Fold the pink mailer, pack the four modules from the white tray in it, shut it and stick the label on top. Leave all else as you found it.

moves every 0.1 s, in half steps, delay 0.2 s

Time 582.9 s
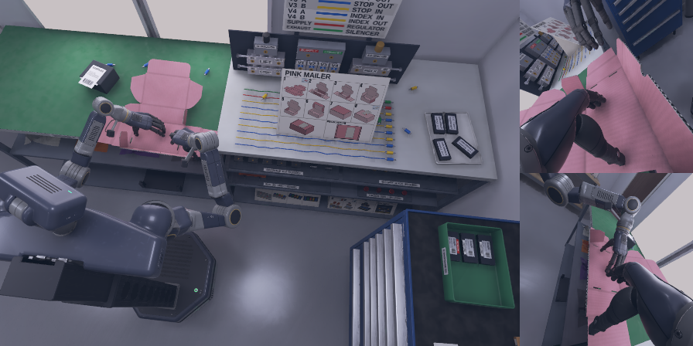C567 R418799402488599511418484554096t515491624i521603625m504603626r487604622l472601604e463806333 L372818433503600502400503500096t515513622i521394624m504394625r487393621l472395602e309801378

R506534422502524508500 Lt500495501
R507530432502520506500
R503534452502516504500t500499500
R502544492 Lm500508502
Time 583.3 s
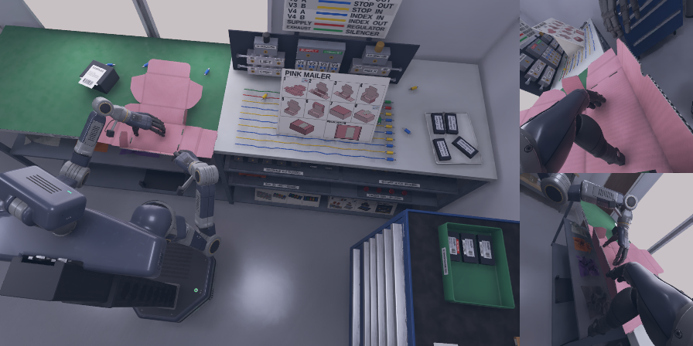C567 R419806383484597518432476569096t515488623i521603625m504606626r487607622l472604603e438821311 L372818433504600502400504500096t515513622i521394624m504394626r487393621l472395602e309801378

R503554526
R507558538
R511546538
R519522538
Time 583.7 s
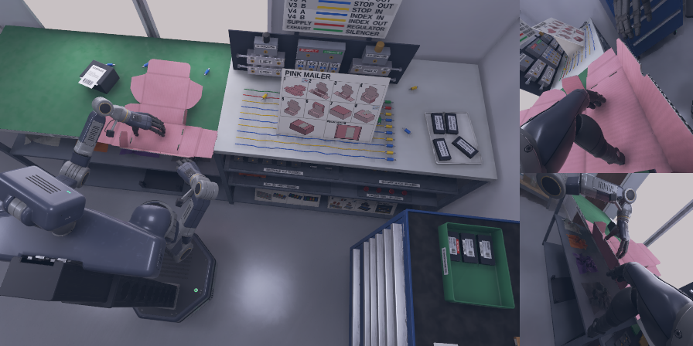C567 R420815380483596521438473573096t515487623i521604625m504606626r487607622l472604602e414824309 L372818433504600502400504500096t515513622i521394624m504393626r487393621l472395602e309801378

R525504546l498494504 Lt501495501
R523494550l498491507e628490501 Lm501508502
R513484550 Lt502496501
R505478548496500500500l499500500 Lm500508502
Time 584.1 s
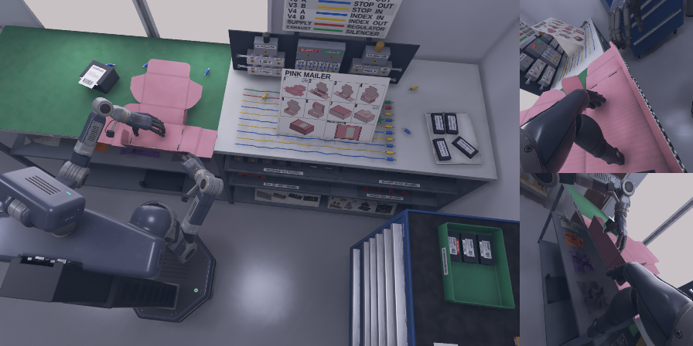C567 R424818387483596523437472573096t515487623i521604625m504606626r488607622l473608600e422824309 L372818433503600502400503499096t514512622i521394624m503393626r487393621l472395602e309801378

R495478550r500500499l500502499
R483482550498502500500
R473488547496506498500
R463490539494510494500m500502499
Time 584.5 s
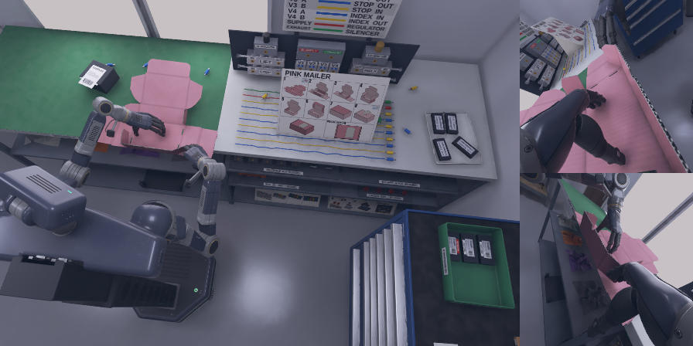C567 R425814398483597519437475573096t515488623i521604625m504605626r488607622l472604603e443820313 L372818434503600502400503499096t515513622i521394624m504394625r487393621l472395602e309801378

R453494529490512490500
R446496519486514488500 Lt500495501
R444498507484514488500i500504499
R444500495482512488500e519476554
